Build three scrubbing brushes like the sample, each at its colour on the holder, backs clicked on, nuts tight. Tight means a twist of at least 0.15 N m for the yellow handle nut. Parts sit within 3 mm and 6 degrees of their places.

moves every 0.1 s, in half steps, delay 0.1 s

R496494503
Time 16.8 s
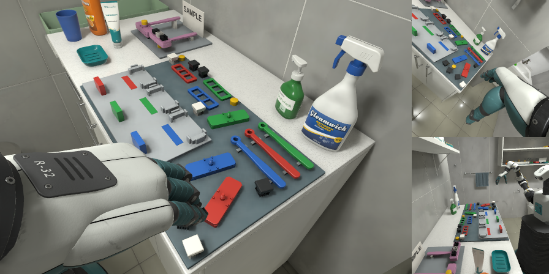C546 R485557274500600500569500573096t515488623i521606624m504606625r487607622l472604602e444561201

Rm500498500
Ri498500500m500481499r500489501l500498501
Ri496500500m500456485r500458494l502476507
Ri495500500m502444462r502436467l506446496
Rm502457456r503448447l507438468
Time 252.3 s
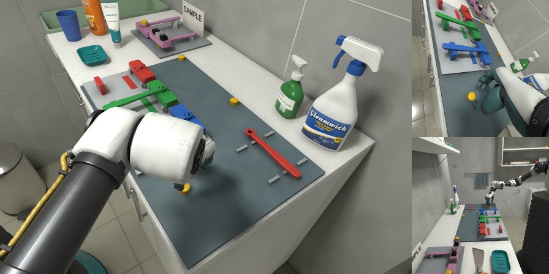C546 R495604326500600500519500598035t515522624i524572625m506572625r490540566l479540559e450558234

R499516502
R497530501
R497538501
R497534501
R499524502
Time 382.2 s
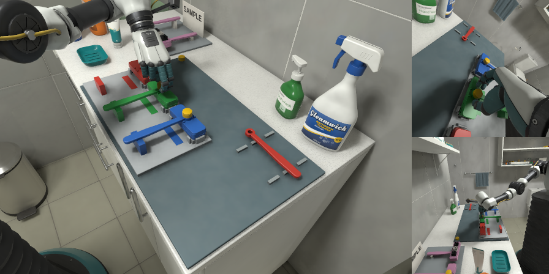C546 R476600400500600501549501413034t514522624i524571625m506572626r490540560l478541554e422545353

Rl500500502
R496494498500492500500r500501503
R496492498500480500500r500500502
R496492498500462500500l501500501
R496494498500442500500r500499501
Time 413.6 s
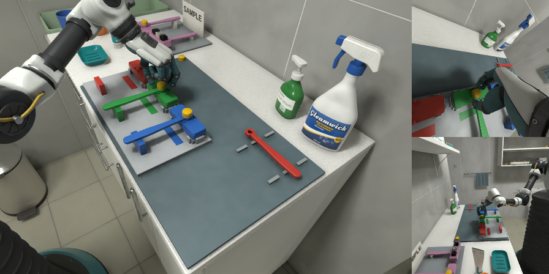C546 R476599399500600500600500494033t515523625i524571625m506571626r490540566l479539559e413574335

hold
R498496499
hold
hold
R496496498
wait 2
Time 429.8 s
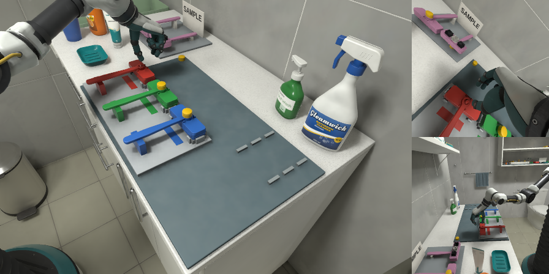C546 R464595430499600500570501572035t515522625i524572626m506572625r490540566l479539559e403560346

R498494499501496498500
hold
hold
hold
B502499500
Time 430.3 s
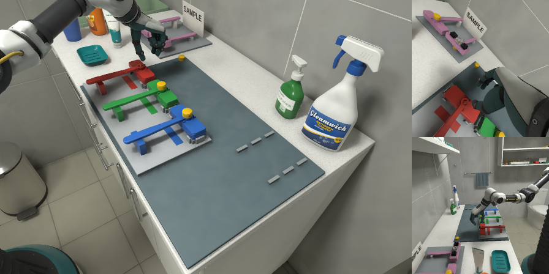C546 R464595430500600500565500576035t515522625i524572626m506572625r490540566l479539559e403560346

B508497500
B517494500
B526491500
B533489500
B537487500
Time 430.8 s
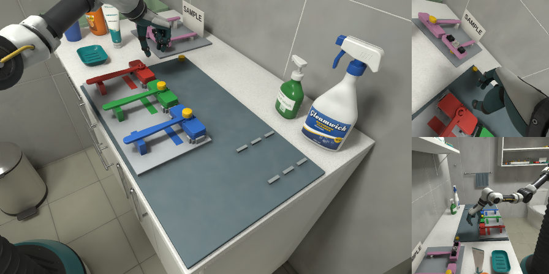C546 R469594437500600501565499576035t515522625i524572626m506572625r490540566l479539559e407559352

B540486500
B540486500
B538486500
B534488500
B528490500
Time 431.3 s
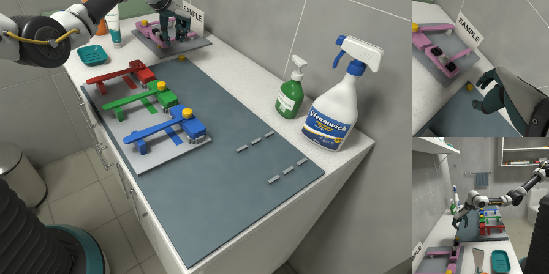C546 R482595457500600500565500576035t515522625i524572626m506572625r490540566l479539559e420560371

B520493500
B511496500
R495492493
hold
hold
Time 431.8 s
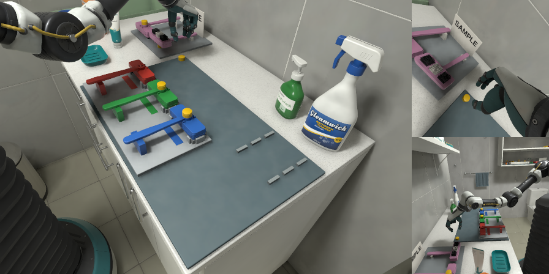C546 R486595464500600500565500576035t515522625i524572626m506572625r490540566l479539559e425560379

hold
hold
hold
hold
hold
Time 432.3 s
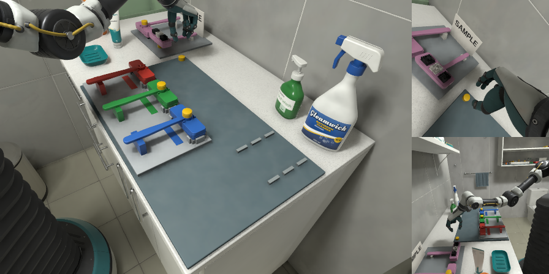C546 R486595464500600500565500576035t515522625i524572626m506572625r490540566l479539559e425559380

hold
R500502496
R504514497
R504528497
R501536498
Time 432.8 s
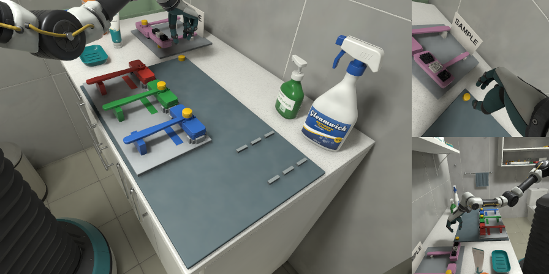C546 R487598463500600500565500576035t515522625i524572626m506572625r490540566l479539559e425560379

R496534498
R496522498
R496508498
hold
hold
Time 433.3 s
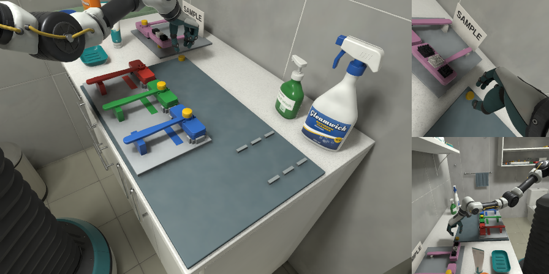C546 R487604463500600500565500576035t515522625i524572626m506572625r490540566l479539559e425560379

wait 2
R493504501
R490514502
R491528500498500499500
R494538499
R496532498
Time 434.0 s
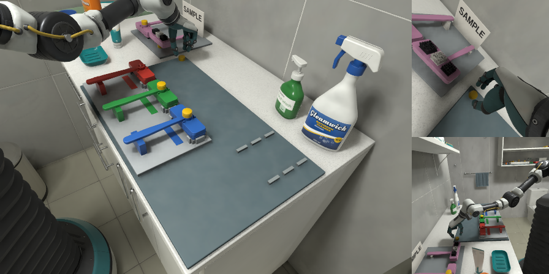C546 R486609464500600499565500576035t515522625i524572626m506572625r490540566l479539559e424560380

R498520499
R499508497
hold
hold
hold
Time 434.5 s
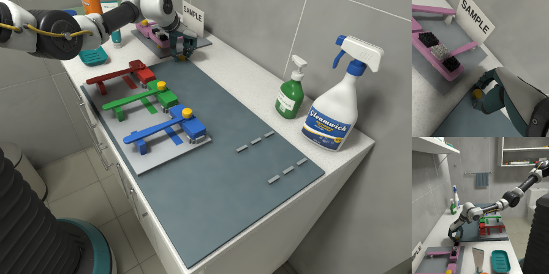C546 R486614464500600500565500576035t515522625i524572626m506572625r490540566l479539559e423560381

Rt500508500i500492500m500494500
Rt500513500i500487500m500488500
Rt500507500i499490500m500488500
Rt500506499i499493499m500494499
Rt501507498m500499499
Rt501515496i499494498m500497498r500500498l500500498
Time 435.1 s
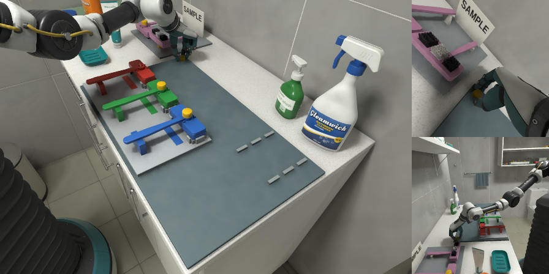C546 R486614464500600500565500576019t515528625i524562626m506562626r490540566l479539559e423560380

Rt502520494i499491497m500494497r500500497l501500497
Rt502520493i498489496m500492496
Rm499491496r500500497l501501497
Rr500500497
Rl500501498
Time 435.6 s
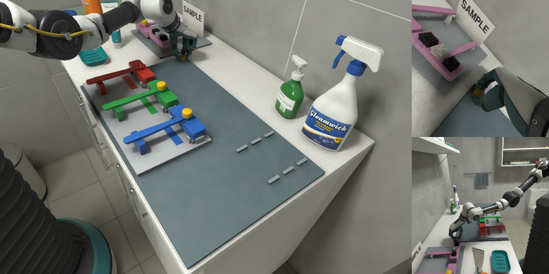C546 R486614464500600499565500576016t515531624i524562626m506563625r490540562l479540556e423560380

Rt502518494r500500497l500500498
R496494498
Rr500501497l500501498
hold
hold
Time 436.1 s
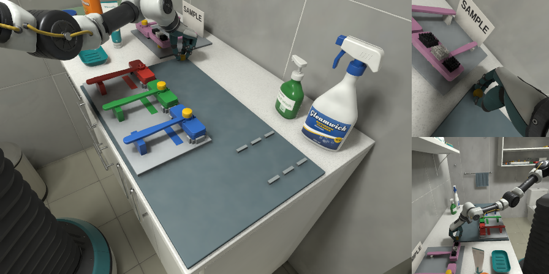C546 R486614464500600499565500576016t515531624i524562626m505563625r490541558l479540553e423560380

R496488498r499501499l500501499
R496482498
R497478496
R497478496r500501499l500500499
R497484496
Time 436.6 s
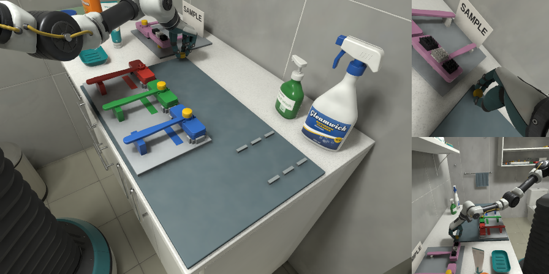C546 R486611464500600500565500576016t515531624i524562626m505563625r490542557l478542552e423560380

hold
hold
B499500499
B491501489
B478502473
B468503461
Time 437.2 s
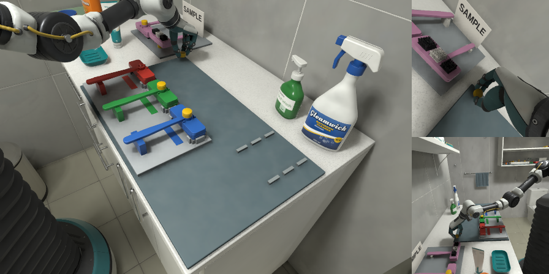C546 R487610462500600499566501575016t515531624i524562626m505563625r490543556l478542551e423561378

B468503462
B477502473
hold
hold
hold
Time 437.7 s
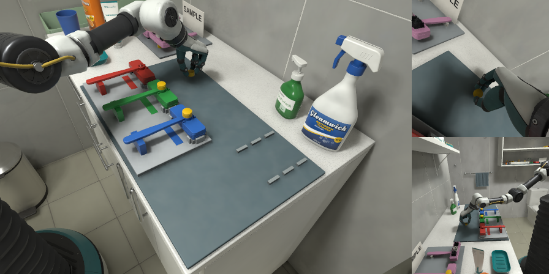C546 R495608429500600501574499567016t515531624i524562626m505563625r490543556l478542551e423560356

R503502508
hold
hold
hold
hold
